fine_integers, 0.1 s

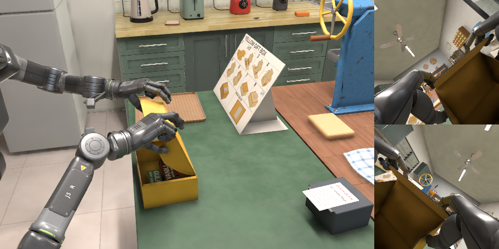R 518 -31 203, 69 32 -65, 57 33 75, 61, tips 14 8 124, 24 84 125, 6 85 125, -10 40 66, -21 39 60. L 504 156 202, 72 -22 -66, -61 24 -75, 61, tips 15 -8 124, 24 -84 125, 6 -84 125, -10 -41 66, -21 -39 59. Base. Camera 459 -829 688, 11 86 -49, 99 -15 -3
51825,-3150,20254,12866,21399,9420,6084,1391,840,12412,2379,8388,12518,624,8460,12549,-959,4021,6611,-2132,3928,5994,50391,15628,20245,-14186,20214,-8870,6112,1529,-823,12398,2410,-8426,12506,608,-8445,12497,-987,-4062,6613,-2107,-3915,5942,0,0,0

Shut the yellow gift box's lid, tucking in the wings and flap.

51765,-3057,20272,12881,21383,9450,6031,1694,928,12424,2376,8315,12516,624,8472,12552,-960,4021,6618,-2116,3930,6002,50409,15621,20239,-14199,20193,-8890,6075,1754,-891,12450,2415,-8438,12507,606,-8456,12499,-998,-4074,6545,-2161,-3886,5944,12,-10,3
